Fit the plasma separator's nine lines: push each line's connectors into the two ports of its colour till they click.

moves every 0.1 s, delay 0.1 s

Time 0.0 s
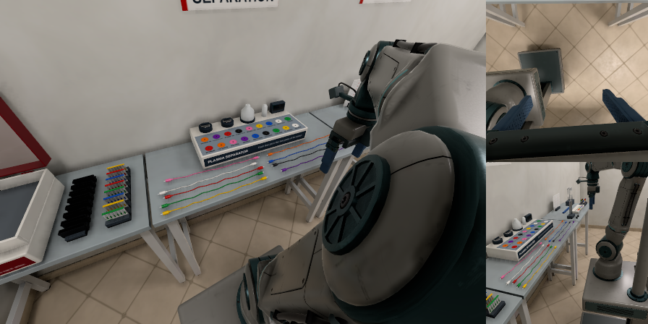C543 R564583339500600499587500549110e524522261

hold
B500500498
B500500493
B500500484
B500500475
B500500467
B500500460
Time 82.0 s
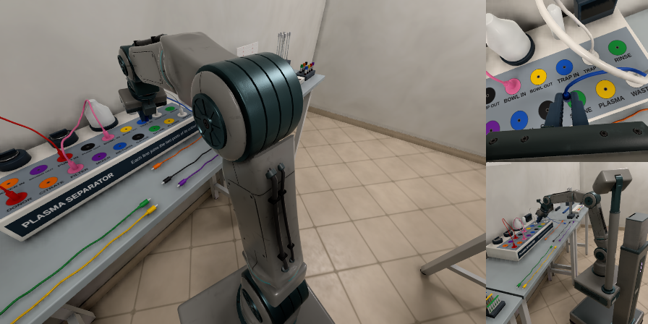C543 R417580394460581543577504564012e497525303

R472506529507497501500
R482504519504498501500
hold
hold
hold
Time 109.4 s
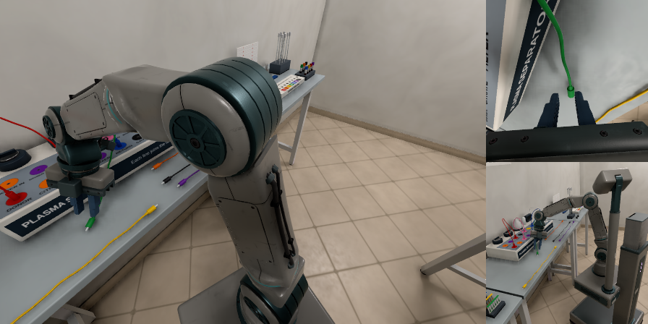C543 R403605315473593476596527497024e495523294

R500514497
R500510498
R500505499
R500504500
hold
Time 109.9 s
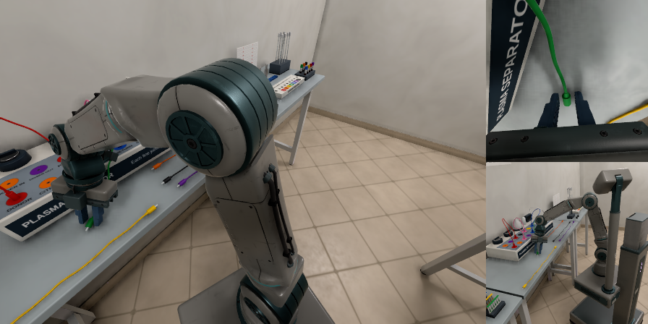C543 R403610314473593477596527497024e494524295

hold
R500502500
R500501500500500500476
R500500500
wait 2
R501497501
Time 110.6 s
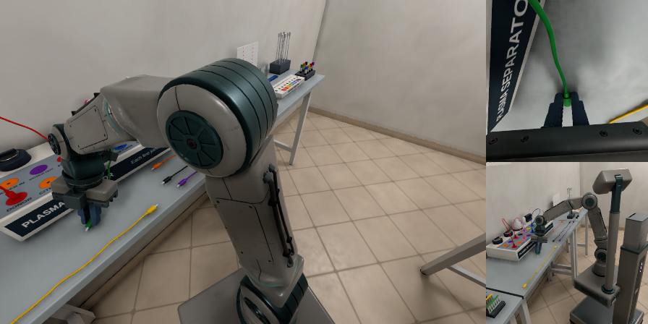C543 R403610314473593477596527497012e494524295

R503483506504495503500
R508469515508490506500
R516468528510487509500
R523477540511487509500
R527484547511487509500
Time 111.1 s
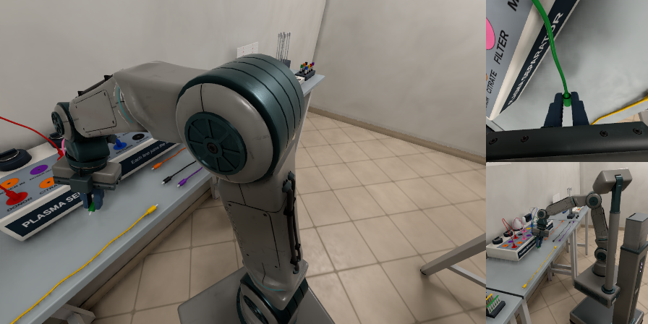C543 R409599324466593483592536516012e501522290

R529486549511487508500
R529488549510487508500
R529488548510487509500
R528487548511487509500
R528487548511487508500
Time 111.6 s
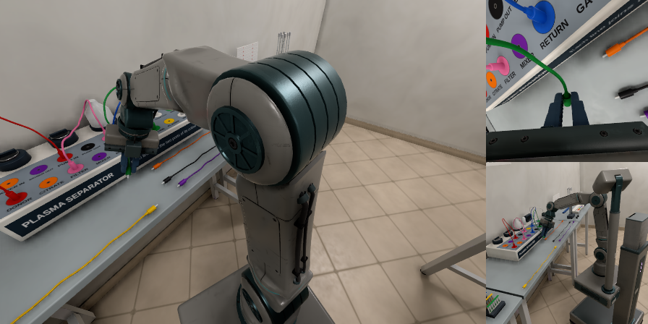C543 R423592348455589491578544544012e507521290

R528487548511487508500
R529487548510487509500
R529487547510487509500
R528487547511487508500
R528487547511487508500
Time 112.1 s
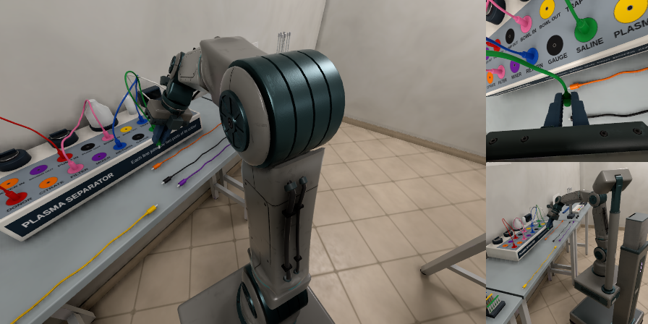C543 R438585372444583494559544568012e508522297

R528486547511487509500
R528487548511487509500
R527487548511487509500
R526487549511487509500
R523487550511486510500
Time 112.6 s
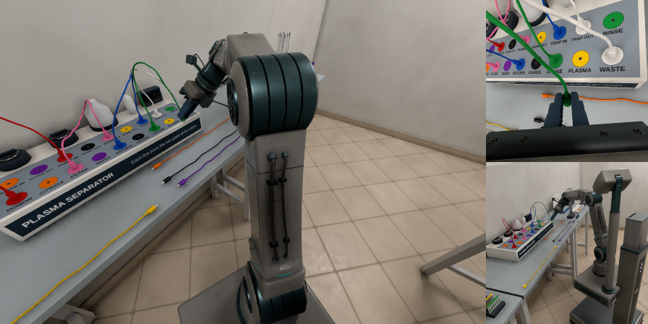C543 R453577399432573495531536588012e508527313

R518488551512485510500
R511490552513484511500
R496494551513484512500
R481498547513484512500
R465503538512485510500
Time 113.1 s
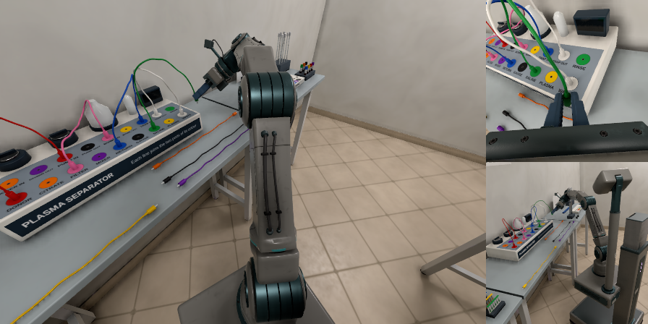C543 R453574424422561488499518598012e510543341

R456506528511487509500
R452510516509489508500
R454512507507491508500
R456512497507492507500
R460512493506494505500
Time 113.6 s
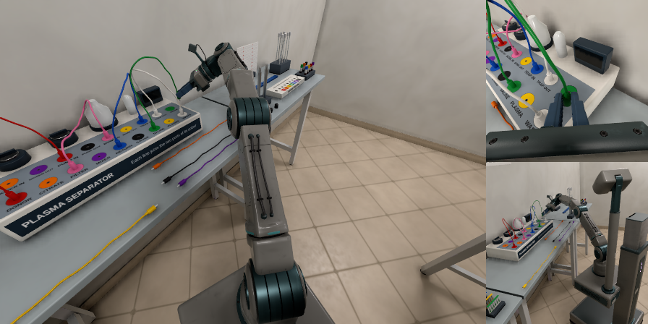C543 R432579430417553482481503598012e501560355

R475507493503496503500
R491504497
R500501500500500500500
hold
hold
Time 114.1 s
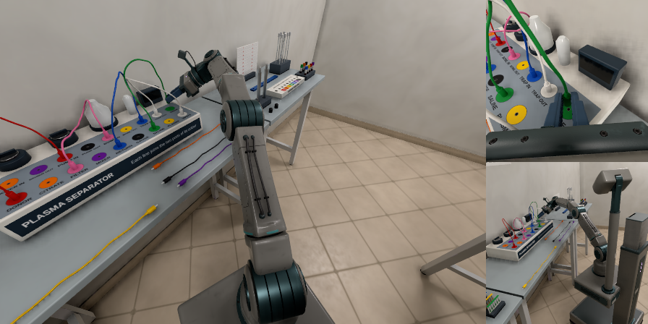C543 R426581428417552481477500597012e499561355

hold
R500504500
R500509500
R500510501
R500508500
R500507500
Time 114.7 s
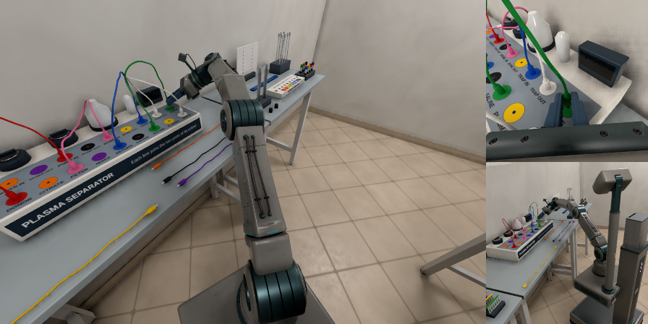C543 R426584428417552480477500597012e499560355

R500507500
hold
hold
hold
R500505500
R500506500
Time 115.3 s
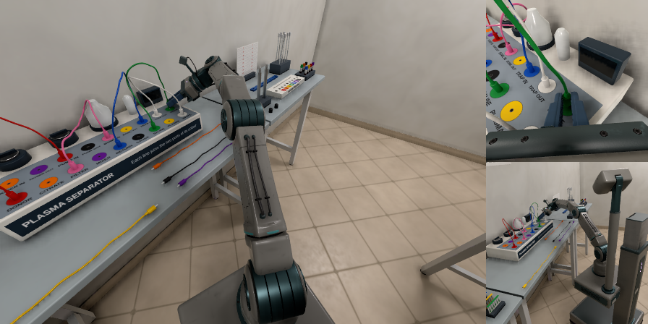C543 R426586428416551480477500597012e499560355

R500506501
hold
hold
R499508500
R499511500
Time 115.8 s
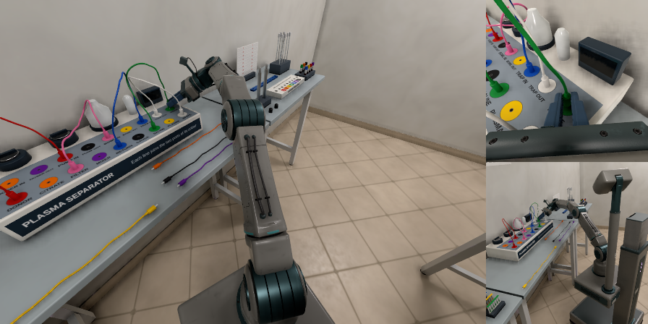C543 R426586428416551481477500597012e499560355

R499513500
R498516500
hold
hold
R499506500
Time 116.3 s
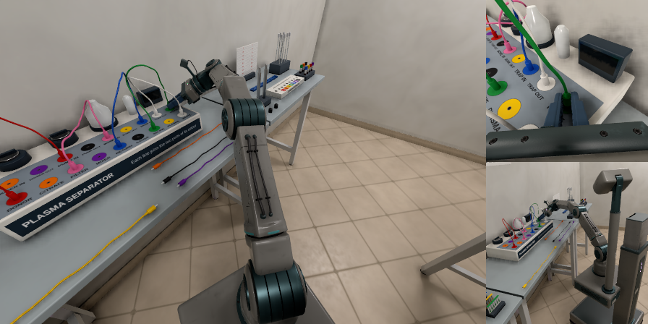C543 R425588428416550481477499597012e499560355

R500502501
R500500501
R500498500
hold
hold
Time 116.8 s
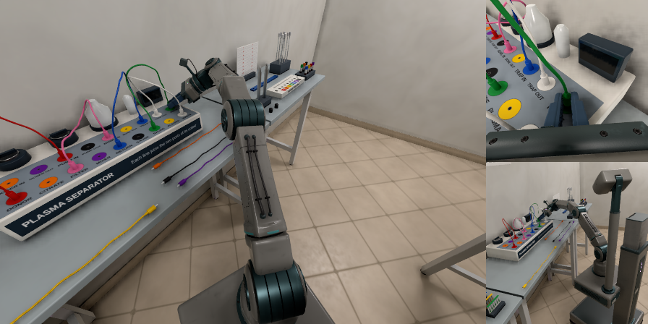C543 R426587428417552480477500597012e499560355

R500500500
R500501500500500500510
R500501500500500500509
R503500501
R520494505502499497500
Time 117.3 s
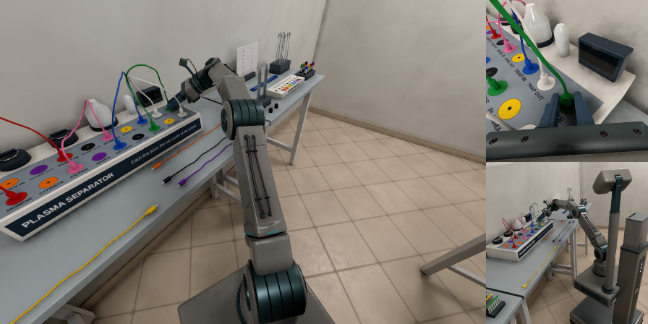C543 R426588428417552480477500597021e499560355

R539488508504498494500
R551486504507497491500
R553488495508497488500
R552491483510496485500
R549494473511495484500
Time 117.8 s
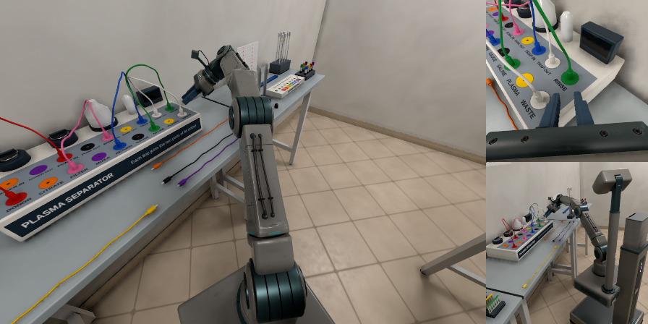C543 R447582428426565483473494596021e506553350

R540498463512494482500e502451450
R531500455513494480500e496452441
R516503449513494479500e494456435
R506505446513494479500
R497507446513494480500
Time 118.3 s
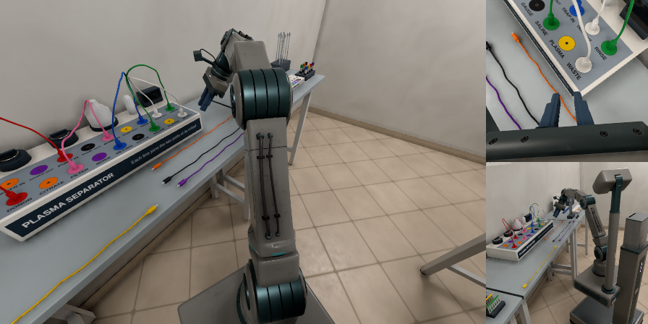C543 R463582407452588494460485590021e506530321

R492507446512495481500
R488507447511495481500
R485507448511495482500
R483507449511495483500
R483507450511495483500
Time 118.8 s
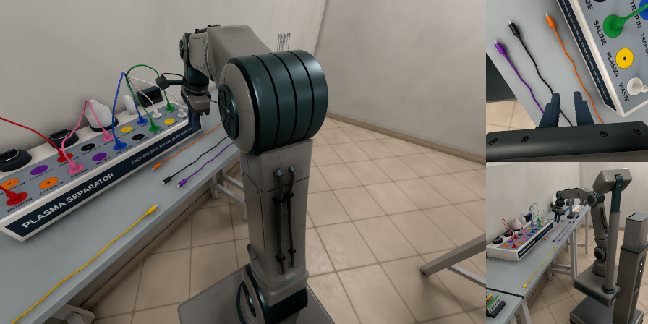C543 R458586380483598511446482582021e508521294

R483507450510495483500
R483506450510495483500
R483506449511495483500
R483506449511495483500
R484506450510496483500
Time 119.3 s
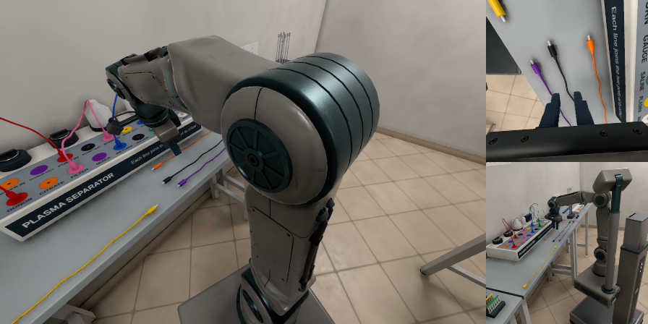C543 R449589355511595530434484574021e510520282

R484505450510496483500
R483505450510495483500
R483506450510495483500
R484508453511495483500
R485513458511495483500
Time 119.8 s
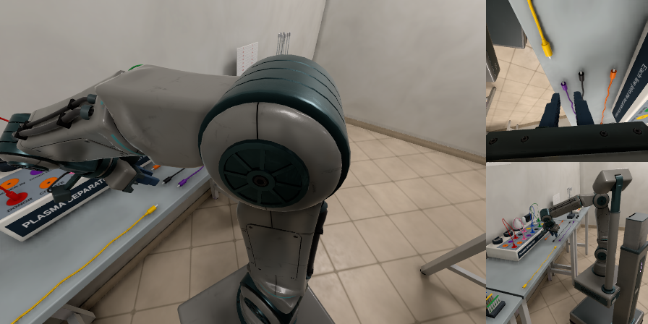C543 R439592327536578551424493564021e501521284

R490523472510496485500
R496530487508497487500
R500522496504498492500
hold
R501500500500500500500
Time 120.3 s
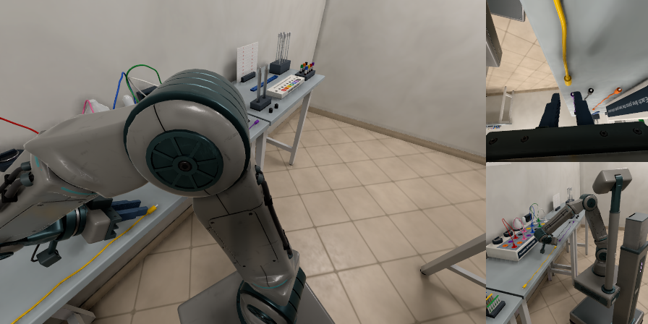C543 R436602319546564561420500560021e488525289

hold
R501502502
R503508506500500499500
R504515511501500499500
R504518511
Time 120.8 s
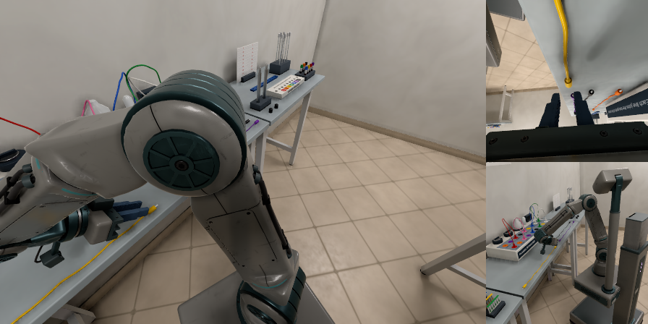C543 R437604321546564562420500560021e487525290

R504516507
R503512503
R501509501
R500505500
hold
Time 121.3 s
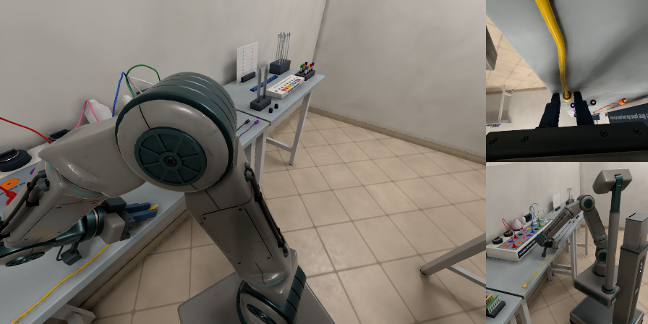C543 R438609324546563562420500560021e485526292

hold
R500503500
R500502500500500500479
R500501500
hold
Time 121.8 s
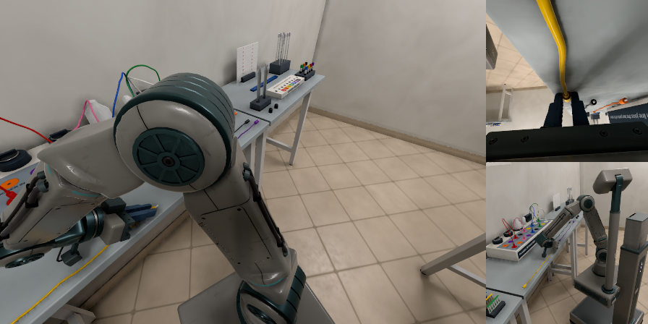C543 R438609323547562563420500560012e484526292

R499501501499500501500
R500499502499501502500
R502486506498506509500
R507473513498511516500
R515472525497515521500
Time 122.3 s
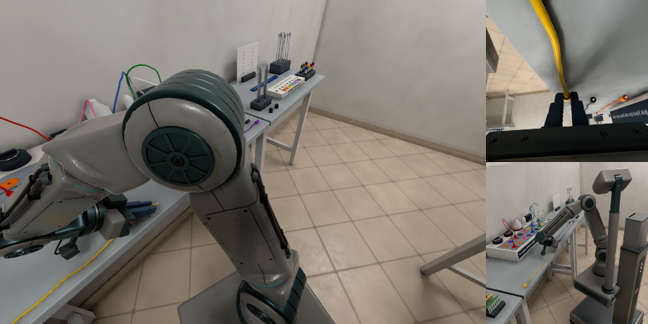C543 R439604326544569558425492566011e491524289

R521483537497516522500
R525491545497516522500
R526493546497515522500
R525493547497516523500
R523492547497517523500
